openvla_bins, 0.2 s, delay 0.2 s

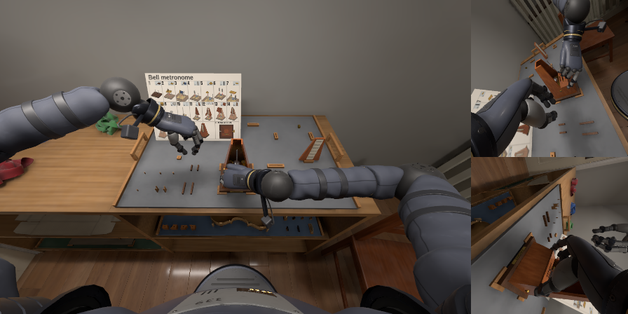R 1 71 586, 4 -7 100, -100 2 4, 60, tips 15 -6 125, 15 94 126, 7 45 62, -10 43 56, -22 42 51. L -146 -20 517, 0 64 77, -97 20 -16, 13, tips 15 -33 124, 24 -60 125, 6 -61 126, -10 -40 66, -22 -39 60. Base. Head 0 50. Camera 1410, 0 -64 -77

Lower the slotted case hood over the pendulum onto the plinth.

128 128 128 128 128 128 181 129 124 127 129 133 127 128 127 132 128 126 131 128 126 130 128 128 128 128 128 128 33 128 128 128 128 128 128 128 128 128 128 128 128 128 128 128 128 128 128 128 128
